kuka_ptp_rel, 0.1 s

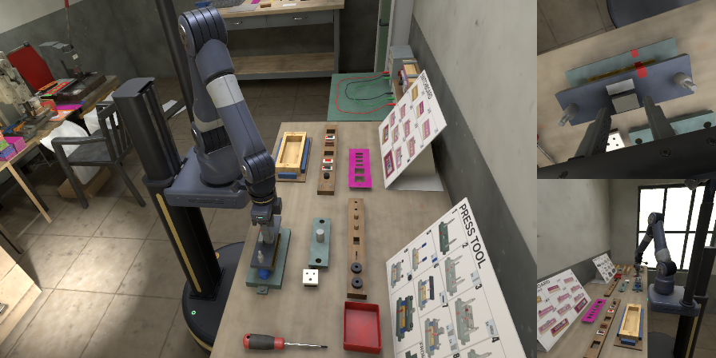R joints 50 28 112 0 40 -50, 276 -261 967, 0 -1 -100, 0 100 -1, 44. Torso joints 576. Base. Camera 481 -894 1680, -22 75 -62, 98 18 -12

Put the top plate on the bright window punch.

PTP_REL {A1 -1.32, A2 -0.37, A3 -0.66, A4 -0.29, A5 1.11, A6 -2.23}
GRIP(69.6)
